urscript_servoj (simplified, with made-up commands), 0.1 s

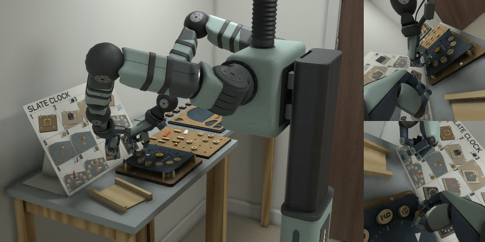R joints 109 3 48 109 40 30 -10, 464 12 61, 0 -1 -100, 94 34 -1, 15, tips 13 25 105, 20 52 105, 5 54 105, -9 35 50. L joints 118 43 34 110 12 -12 -94, 464 148 95, 1 0 -100, -34 94 0, 0, tips 18 -37 67, 15 -41 105, 5 -36 62, -8 -34 55. Torso joints 770. Base. Camera -424 1337 741, 45 -83 -34, -88 -48 0
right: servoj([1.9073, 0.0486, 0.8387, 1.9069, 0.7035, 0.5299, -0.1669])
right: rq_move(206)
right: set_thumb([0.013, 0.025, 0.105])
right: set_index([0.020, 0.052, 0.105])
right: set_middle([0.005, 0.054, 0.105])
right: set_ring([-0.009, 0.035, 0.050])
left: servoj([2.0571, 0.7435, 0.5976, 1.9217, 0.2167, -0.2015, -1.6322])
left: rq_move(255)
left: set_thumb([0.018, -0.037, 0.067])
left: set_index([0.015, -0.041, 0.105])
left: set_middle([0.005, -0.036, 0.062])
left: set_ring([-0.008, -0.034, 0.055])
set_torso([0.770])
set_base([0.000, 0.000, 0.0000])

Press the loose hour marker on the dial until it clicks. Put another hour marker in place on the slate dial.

right: servoj([1.9068, 0.0539, 0.8343, 1.9095, 0.6976, 0.5328, -0.1726])
right: rq_move(255)
right: set_thumb([0.013, 0.031, 0.103])
right: set_index([0.020, 0.049, 0.105])
right: set_middle([0.006, 0.051, 0.104])
right: set_ring([-0.009, 0.034, 0.050])
left: servoj([2.0554, 0.7384, 0.6006, 1.9212, 0.2166, -0.1991, -1.6273])
left: set_index([0.014, -0.041, 0.105])
left: set_ring([-0.008, -0.034, 0.056])
